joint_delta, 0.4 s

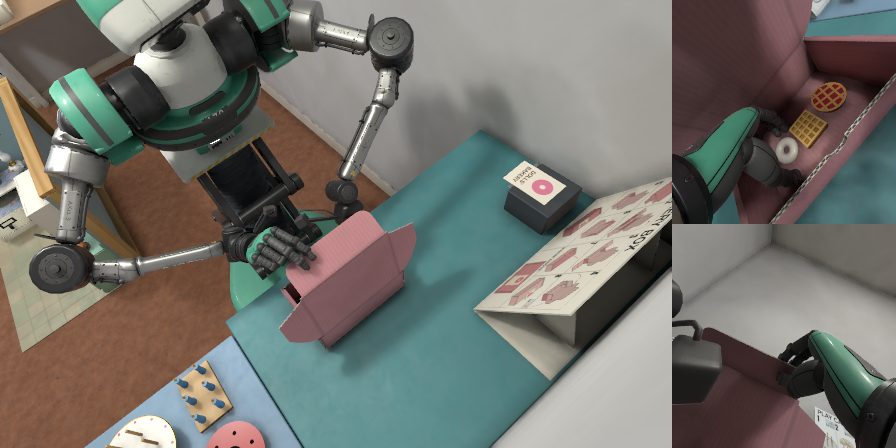R joints 62 50 -94 116 -77 -68 124, 524 -50 977, 93 34 -15, 14 5 99, 0, tips 14 41 122, 23 55 125, 3 52 124, -10 43 56, -22 42 51. L joints 90 37 -112 103 37 -47 73, 515 54 757, 0 -1 -100, -94 35 -1, 62, tips 14 -6 124, 23 -83 125, 6 -83 125, -10 -41 63, -21 -40 57. Torso joints 223. Camera 921 -144 1633, -53 23 -82, 60 78 -17

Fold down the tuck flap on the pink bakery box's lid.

R492506497503526517491500t503519491i497485493m503487492r500499500l501499500 L488499498494475506513484t501492500i500502500m500502500r500500498l500500498 T499
